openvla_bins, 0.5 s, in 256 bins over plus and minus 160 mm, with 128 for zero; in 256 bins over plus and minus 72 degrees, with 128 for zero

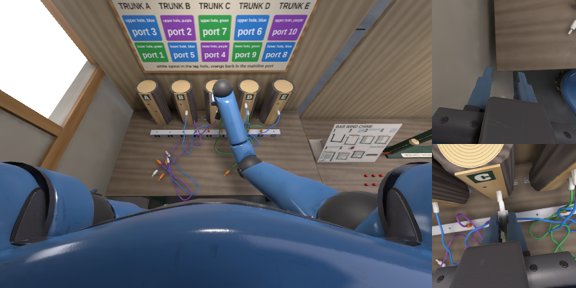R 23 -211 776, -1 -2 100, 100 -1 1, 15. L -548 201 618, -22 -5 97, 91 34 22, 36. Base. Head 0 62. Camera 1738, 0 -47 -88

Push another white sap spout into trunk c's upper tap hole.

128 127 160 128 128 128 0 128 128 128 128 128 128 98 128 128 128 128 128
